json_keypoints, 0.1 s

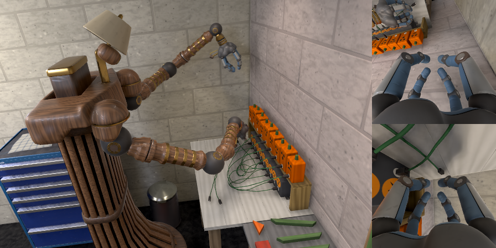R 754 365 71, 28 67 -69, -44 73 53, 34, tips 0 -27 179, 27 0 179, 0 27 178, -27 0 178. L 772 535 498, 42 -11 -90, -45 84 -31, 34, tips 0 27 179, 27 0 178, 0 -27 179, -27 0 179. Base. Camera 364 -1204 986, 2 90 -44, 99 -7 -10
{"right": {"points": [720.6, 285.1, 154.5, 765.5, 345.5, 57.2, 741.9, 384.9, 85.8], "thumb": [0.0, -26.8, 178.5], "index": [27.4, 0.1, 178.9], "middle": [0.0, 26.9, 178.5], "ring": [-26.8, -0.2, 178.2]}, "left": {"points": [721.8, 548.2, 606.2, 759.8, 558.3, 489.6, 784.1, 512.5, 506.2], "thumb": [0.0, 27.1, 178.8], "index": [26.9, -0.2, 178.5], "middle": [0.5, -27.0, 179.1], "ring": [-27.3, 0.3, 178.5]}, "base": [0.0, 0.0, 0.000]}

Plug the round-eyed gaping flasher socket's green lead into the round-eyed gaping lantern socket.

{"right": {"points": [724.4, 293.4, 151.0, 763.3, 357.2, 53.2, 736.0, 394.6, 81.9], "thumb": [0.0, -26.3, 178.2], "index": [27.1, 0.6, 178.9], "middle": [0.0, 27.2, 178.6], "ring": [-26.7, -0.3, 178.2]}, "left": {"points": [721.8, 547.9, 606.3, 759.7, 557.9, 489.7, 784.0, 512.1, 506.4], "thumb": [0.0, 26.2, 178.1], "index": [27.2, -0.1, 178.6], "middle": [0.2, -26.7, 178.8], "ring": [-27.0, 0.2, 178.5]}, "base": [-0.1, -0.1, 0.000]}
